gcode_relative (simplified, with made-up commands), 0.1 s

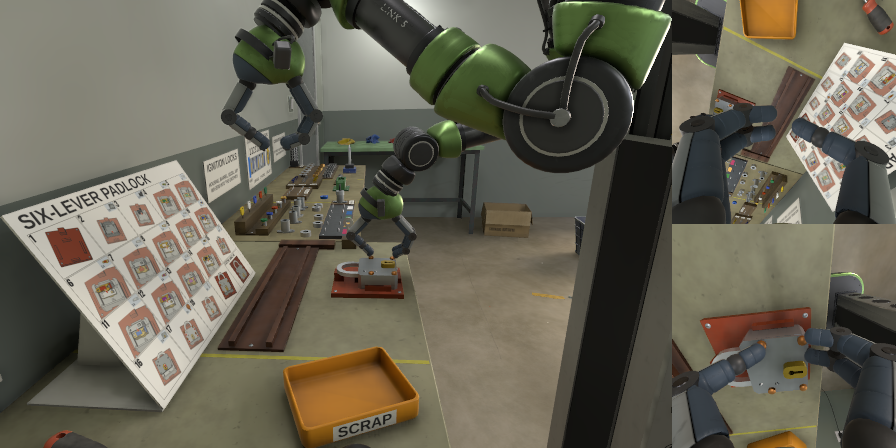R 299 -195 47, -4 0 -100, -100 1 4, 38, tips 0 -27 128, 12 28 130, -12 28 131. L 456 58 306, 0 0 -100, 95 33 0, 15, tips 0 17 129, 12 -15 131, -12 -15 131. Base. Camera 330 602 372, 8 -95 -30, -100 -8 -2

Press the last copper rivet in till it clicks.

T1 G91 G1 X0.1 Y0.3 Z-4.1 A0.0 B0.0 C0.0 S40.7
T2 G91 G1 X0.0 Y0.0 Z0.0 A0.0 B0.0 C0.0 S15.1
